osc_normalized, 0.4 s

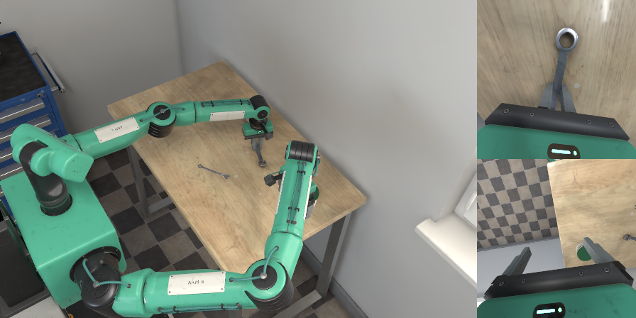R 656 -252 257, 0 0 -100, 0 100 0, 110. L 831 179 12, 0 -1 -100, -94 34 0, 16. Camera 28 -885 1424, 37 55 -74, 83 -55 1

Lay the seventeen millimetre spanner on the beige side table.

[0.002, 0.000, -0.001, 0.000, 0.000, 0.000, -1.00, -0.120, -0.056, 0.267, 0.003, 0.006, -0.096, 1.00]
